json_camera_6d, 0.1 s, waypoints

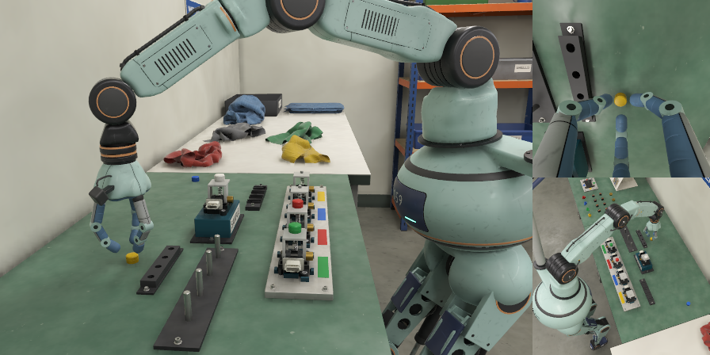R -246 115 815, 2 96 27, -81 -14 57, 30, tips 0 -23 147, 20 11 146, -20 12 146. Base. Camera 364, -2 -96 -27
{"arm": {"position": [-0.246, 0.115, 0.815], "rotation": [-0.585, 0.229, -0.778, -0.810, -0.137, 0.570], "gripper": 0.030, "thumb": [0.000, -0.023, 0.147], "index": [0.020, 0.011, 0.146], "middle": [-0.020, 0.012, 0.146]}, "base": [0.000, 0.000, 0.000]}

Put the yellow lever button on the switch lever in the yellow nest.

{"arm": {"position": [-0.243, 0.128, 0.823], "rotation": [-0.586, 0.228, -0.778, -0.810, -0.140, 0.569], "gripper": 0.030, "thumb": [0.000, -0.023, 0.147], "index": [0.020, 0.011, 0.146], "middle": [-0.020, 0.012, 0.146]}, "base": [0.000, 0.000, 0.000]}
